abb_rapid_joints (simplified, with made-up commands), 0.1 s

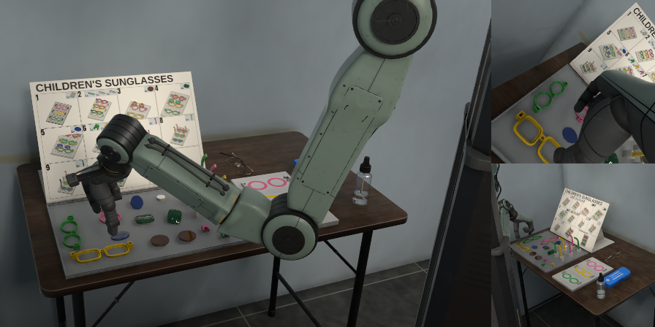R joints -10 11 108 -30 -95 36, 601 1 81, -6 -8 -99, 80 -60 0, 43, tips 20 11 148, 20 94 140, 8 53 90, -13 48 80. Torso joints 574. Base. Camera 8 897 722, 27 -86 -43, -94 -33 6
MoveAbsJ [-10.3,11.0,108.4,-29.8,-94.7,35.8], v10, fine, tool0;
g_MoveTo 43.2;
Set_thumb [19.9,11.2,147.7];
Set_index [20.0,94.4,140.5];
Set_middle [7.8,52.6,89.8];
Set_ring [-13.2,48.4,80.3];
Set_torso [574.4];
Set_base [0.0,0.0,0.0];

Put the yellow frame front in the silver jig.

MoveAbsJ [-12.7,8.8,105.7,-34.2,-96.1,44.8], v300, fine, tool0;
g_MoveTo 32.9;
Set_thumb [20.9,21.2,130.7];
Set_index [21.7,91.1,132.4];
Set_middle [7.8,52.0,89.3];
Set_ring [-13.0,48.3,80.8];
Set_base [0.1,0.0,0.0];
